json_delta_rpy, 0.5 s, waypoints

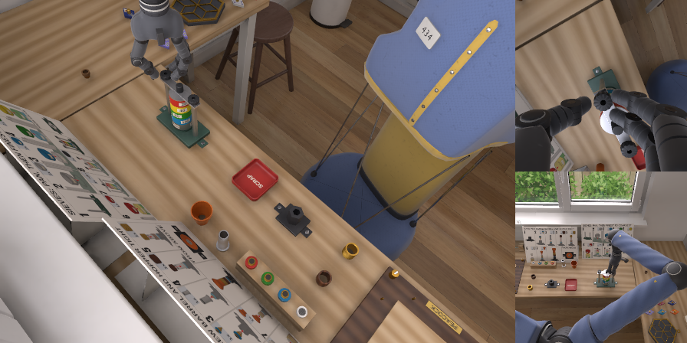R 699 -328 922, -1 0 -100, -98 21 0, 26, tips 0 -25 177, 15 23 178, -15 23 179. Base. Camera 894 359 1621, -33 -41 -85, -87 48 11

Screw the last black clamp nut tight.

{"arm": {"position": {"x": -1.3, "y": 1.7, "z": 0.4}, "rotation": {"roll": 0.2, "pitch": 0.1, "yaw": 54.7}, "thumb": {"thumb_x": 0.0, "thumb_y": -0.1, "thumb_z": 0.0}, "index": {"index_x": 0.0, "index_y": 0.1, "index_z": -0.1}, "middle": {"middle_x": 0.0, "middle_y": 0.1, "middle_z": -0.1}}}
